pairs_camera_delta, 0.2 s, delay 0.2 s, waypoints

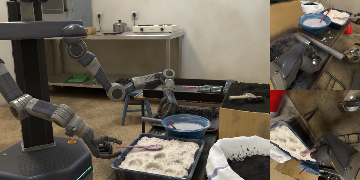R -63 216 1158, 100 4 9, -5 98 20, 13, tips 15 27 125, 16 66 125, 6 44 74, -10 40 66, -22 39 60. L 137 132 1572, -49 87 -6, -58 -28 76, 35, tips 15 -20 124, 24 -68 125, 7 -71 125, -10 -43 57, -22 -41 52. Camera 538, -3 -97 -24

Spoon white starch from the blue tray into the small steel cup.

R: position x=+0 y=+0 z=+0 rotation rx=+0.1 ry=+0.4 rz=+0.6 grip=-13 thumb thumb_x=+0 thumb_y=+11 thumb_z=+0 index index_x=+0 index_y=-8 index_z=+0 middle middle_x=+0 middle_y=+0 middle_z=-1 ring ring_x=+0 ring_y=+0 ring_z=+0 little little_x=+1 little_y=+0 little_z=+0 | L: position x=+0 y=+0 z=+0 rotation rx=-0.1 ry=+0.0 rz=-0.4 grip=-15 thumb thumb_x=+1 thumb_y=-9 thumb_z=-1 index index_x=+0 index_y=+2 index_z=+0 middle middle_x=+0 middle_y=+4 middle_z=-1 ring ring_x=+0 ring_y=+0 ring_z=+0 little little_x=+0 little_y=+0 little_z=+0
